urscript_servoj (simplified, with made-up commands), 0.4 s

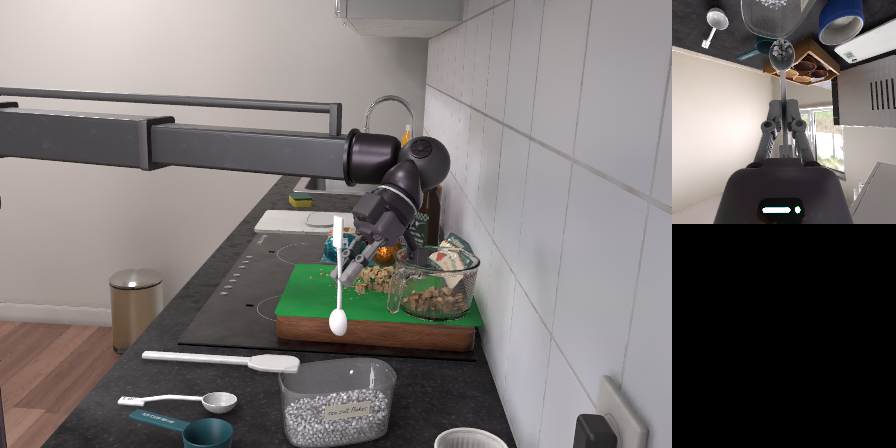R joints -33 305 297 -42 -112 113, 963 449 1132, 2 -72 -69, 100 3 0, 5. Torso joints 767. Camera 1566 -55 1401, -75 61 -25, 62 78 3
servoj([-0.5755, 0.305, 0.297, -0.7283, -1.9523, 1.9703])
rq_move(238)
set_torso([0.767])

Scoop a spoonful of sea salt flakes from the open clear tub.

servoj([-0.5871, 0.307, 0.299, -0.8031, -1.9684, 1.9380])
rq_move(255)
set_torso([0.766])
